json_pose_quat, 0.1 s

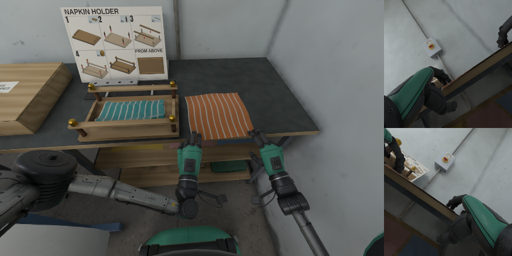R 436 -260 -28, 84 13 -52, 52 9 85, 76, tips 15 1 124, 24 93 125, 6 93 125, -10 40 66, -21 39 60. L 442 -46 -17, 84 -13 -52, -52 7 -85, 50, tips 15 -14 124, 23 -79 125, 6 -79 125, -10 -40 66, -22 -40 59. Base. Head -4 44. Camera 143 -5 470, 61 -5 -79, -7 -100 1
{"right": {"position": [0.436, -0.260, -0.028], "rotation": [0.319, 0.566, 0.665, 0.369], "gripper": 0.076, "thumb": [0.015, 0.001, 0.124], "index": [0.024, 0.093, 0.125], "middle": [0.006, 0.093, 0.125], "ring": [-0.010, 0.040, 0.066], "little": [-0.021, 0.039, 0.060]}, "left": {"position": [0.442, -0.046, -0.017], "rotation": [0.316, -0.571, 0.659, -0.373], "gripper": 0.050, "thumb": [0.015, -0.014, 0.124], "index": [0.023, -0.079, 0.125], "middle": [0.006, -0.079, 0.125], "ring": [-0.010, -0.040, 0.066], "little": [-0.022, -0.040, 0.059]}, "base": [0.000, 0.000, 0.000], "head": [-0.070, 0.768]}

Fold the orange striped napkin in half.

{"right": {"position": [0.436, -0.260, -0.025], "rotation": [0.309, 0.571, 0.671, 0.358], "gripper": 0.059, "index": [0.023, 0.087, 0.126], "middle": [0.006, 0.086, 0.125], "ring": [-0.010, 0.041, 0.065], "little": [-0.021, 0.039, 0.059]}, "left": {"position": [0.440, -0.046, -0.022], "rotation": [0.314, -0.572, 0.662, -0.369], "gripper": 0.035, "thumb": [0.015, -0.015, 0.124], "index": [0.023, -0.072, 0.125], "middle": [0.006, -0.069, 0.123], "little": [-0.021, -0.040, 0.059]}}
